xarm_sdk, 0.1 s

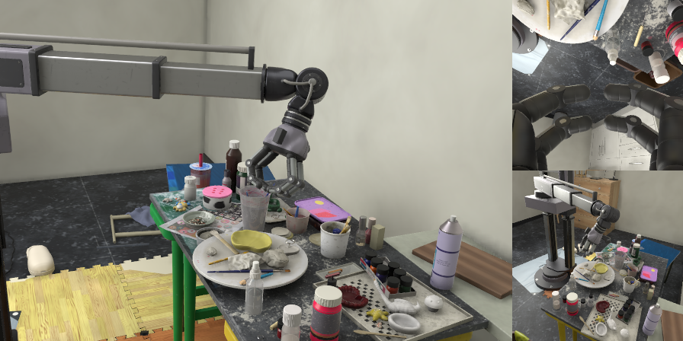R 509 703 250, 19 -46 -87, 86 51 -8, 12, tips 18 -14 130, 18 14 130, -18 14 131, -18 -14 131. Camera 1554 209 731, -86 38 -35, 39 92 5
arm.set_servo_cartesian([509.5, 702.7, 249.6, -174.9, 29.4, 123.4])
arm.set_gripper_position(81)
arm.move_thumb(18.4, -14.1, 130.1)
arm.move_index(18.4, 13.9, 130.4)
arm.move_middle(-18.4, 14.0, 130.6)
arm.move_ring(-18.4, -13.8, 130.6)

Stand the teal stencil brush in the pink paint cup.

arm.set_servo_cartesian([509.6, 702.6, 221.9, -174.9, 29.3, 123.3])
arm.set_gripper_position(82)
arm.move_thumb(18.4, -14.2, 130.1)
arm.move_index(18.4, 14.3, 130.5)
arm.move_middle(-18.4, 14.5, 130.5)
arm.move_ring(-18.4, -14.4, 130.5)
